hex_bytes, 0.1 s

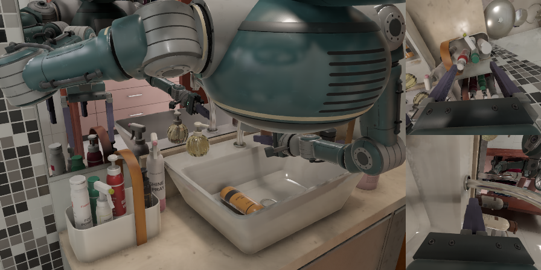R 182 411 1020, -49 23 84, -12 -97 20, 0. L -264 305 747, 0 100 0, -91 0 -42, 80. Camera 584, 0 37 93, 100 -1 0

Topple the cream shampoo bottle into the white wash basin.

7B780A82B7EF72D832FFF800800800800800800000
